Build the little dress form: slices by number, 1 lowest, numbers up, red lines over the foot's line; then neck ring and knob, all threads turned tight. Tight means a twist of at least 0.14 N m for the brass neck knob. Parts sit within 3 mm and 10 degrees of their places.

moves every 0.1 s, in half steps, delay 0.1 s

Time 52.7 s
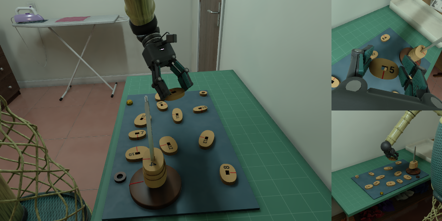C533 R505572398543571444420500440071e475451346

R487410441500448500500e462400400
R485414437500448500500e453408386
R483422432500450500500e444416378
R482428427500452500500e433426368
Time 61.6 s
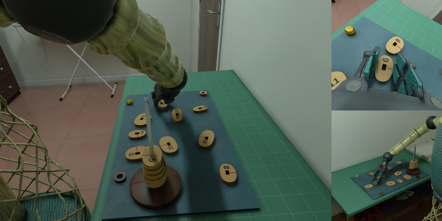C533 R492611452477570567595500532041e473503320

R503424485498538501500e508394478
R501424479498544501500
R500432474500544500500
R501438470500546500500
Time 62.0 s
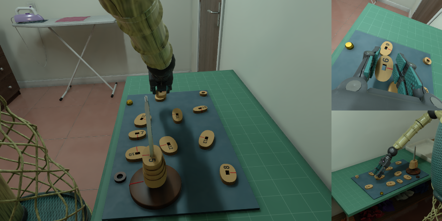C533 R492595448497570571600500504041e475481317

R502438462498550501500e490346557
R503432451498560501500e479346559
R506430441497570500500e470354574
R506432438496572501500e462360586
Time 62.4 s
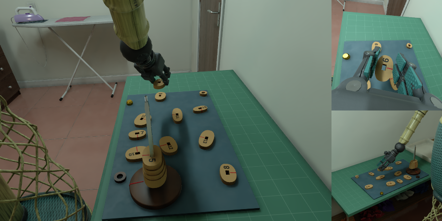C533 R493581438527570566592501462041e473448327

R505436437496574501500e459382583
R503442438497574500500e459404573
R502444436497574500500e459420567
R502448433497574500500e460428561
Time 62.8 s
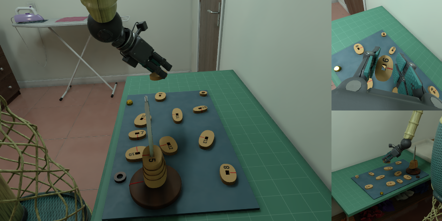C533 R494567423557570542558501419041e465422341

R501450432498574501500e460436556
R499452433498574501500e463446549
R498454432497576500500e465452542
R497456430498576501500
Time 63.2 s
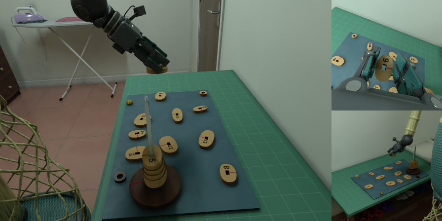C533 R494555407571571504505501400041e456408351

R496458429498574501500
R496460426498574501500
R495464424498574501500e488482489
R495468421500574503500
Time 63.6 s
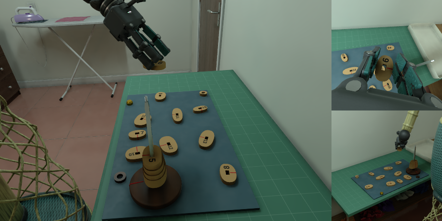C533 R493545390562570465451501413041e450399355

R495472416501574502500
R493476410500574500500
R492480405498570501500
R493486400500568503500
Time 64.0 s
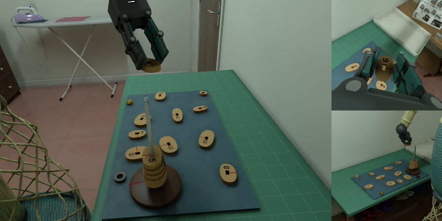C533 R491539369535570438412501452041e448397347

R493494407501562502500
R496500426501548502500
R499502454500528500500
R499502483500512500500
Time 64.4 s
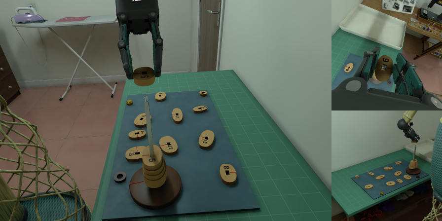C533 R490537350506571430400500491041e449398333

hold
hold
hold
hold
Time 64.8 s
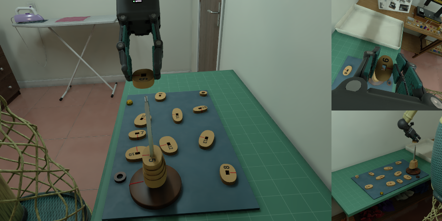C533 R489537349504571429400500494041e449399331

hold
hold
R500500500
hold
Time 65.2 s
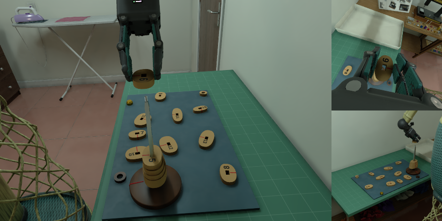C533 R490537349504571429400500494041e449399331

hold
hold
R500522500499502498500
R499544498
